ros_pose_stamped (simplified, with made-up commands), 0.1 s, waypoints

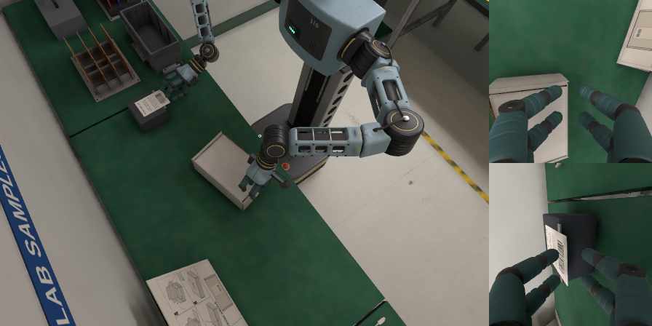R 556 -228 78, 90 0 -43, -43 0 -90, 26, tips 18 -21 131, 19 21 131, -19 21 131, -19 -21 131. L 552 304 182, 33 7 -94, 92 20 34, 19, tips 19 18 131, 19 -18 131, -19 -18 131, -19 18 131. Base. Camera 779 534 1102, -26 -31 -91, -81 59 2
right_pose: {position: {x: 0.5556, y: -0.2281, z: 0.0781}, orientation: {x: -0.600, y: 0.598, z: -0.375, w: 0.377}}
right_gripper: {position: 0.0262}
right_thumb: {thumb_x: 0.0183, thumb_y: -0.0212, thumb_z: 0.1312}
right_index: {index_x: 0.0186, index_y: 0.0212, index_z: 0.1311}
right_middle: {middle_x: -0.0186, middle_y: 0.0213, middle_z: 0.1312}
right_ring: {ring_x: -0.0186, ring_y: -0.0211, ring_z: 0.1309}
left_pose: {position: {x: 0.5525, y: 0.3035, z: 0.1821}, orientation: {x: 0.619, y: 0.766, z: 0.133, w: 0.109}}
left_gripper: {position: 0.0189}
left_thumb: {thumb_x: 0.0189, thumb_y: 0.0175, thumb_z: 0.1314}
left_index: {index_x: 0.0186, index_y: -0.0176, index_z: 0.1312}
left_middle: {middle_x: -0.0186, middle_y: -0.0178, middle_z: 0.1312}
left_ring: {ring_x: -0.0186, ring_y: 0.0182, ring_z: 0.1309}
base: {forward: 0.0000, left: 0.0000, turn_left: 0.000}

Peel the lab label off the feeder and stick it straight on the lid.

right_pose: {position: {x: 0.5691, y: -0.2278, z: 0.0794}, orientation: {x: -0.600, y: 0.598, z: -0.375, w: 0.377}}
right_gripper: {position: 0.0261}
right_thumb: {thumb_x: 0.0183, thumb_y: -0.0226, thumb_z: 0.1312}
right_index: {index_x: 0.0186, index_y: 0.0211, index_z: 0.1312}
right_middle: {middle_x: -0.0186, middle_y: 0.0213, middle_z: 0.1313}
right_ring: {ring_x: -0.0186, ring_y: -0.0214, ring_z: 0.1310}
left_pose: {position: {x: 0.5525, y: 0.3027, z: 0.1823}, orientation: {x: 0.617, y: 0.768, z: 0.132, w: 0.110}}
left_gripper: {position: 0.0192}
left_thumb: {thumb_x: 0.0189, thumb_y: 0.0177, thumb_z: 0.1314}
left_index: {index_x: 0.0186, index_y: -0.0178, index_z: 0.1313}
left_middle: {middle_x: -0.0186, middle_y: -0.0179, middle_z: 0.1313}
left_ring: {ring_x: -0.0186, ring_y: 0.0185, ring_z: 0.1315}
base: {forward: 0.0000, left: 0.0002, turn_left: 0.000}
